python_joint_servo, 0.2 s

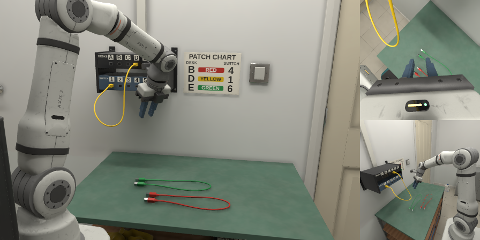R joints 24 8 107 30 62 -90, 527 -104 1124, 28 36 -89, 79 -61 0, 30. Torso joints 481. Base. Camera -507 -427 1380, 95 18 -25, 19 -98 1
arm.servo_j([0.427, 0.140, 1.860, 0.523, 1.087, -1.570])
arm.gripper.move(0.030)
torso.move(0.481)
base.move(0.000, 0.000, 0.000)

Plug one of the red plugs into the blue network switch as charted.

arm.servo_j([0.469, 0.230, 1.881, 0.524, 1.102, -1.805])
